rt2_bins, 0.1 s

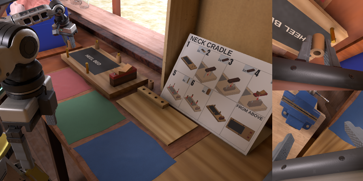R 302 -159 1156, 0 0 -100, 0 100 0, 110. L 94 657 1005, 9 24 -97, -94 34 0, 25. Base. Camera 520 -501 1517, -6 83 -56, 100 8 1

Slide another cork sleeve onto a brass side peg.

0 128 128 128 128 128 128 0 123 133 127 128 128 129 255 128 128 128
